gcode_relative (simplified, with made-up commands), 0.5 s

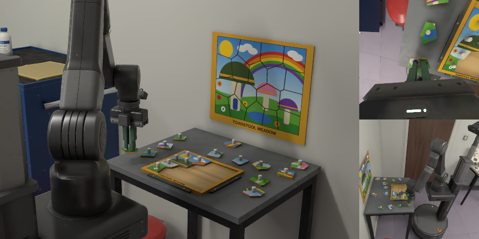R 404 202 861, 0 0 -100, 36 -93 0, 10. Base. Camera -597 -908 1454, 70 63 -32, 67 -74 1

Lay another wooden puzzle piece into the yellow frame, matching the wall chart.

G91 G1 X12.8 Y-119.7 Z1.6 A0.0 B-0.2 C-38.7 S0.3
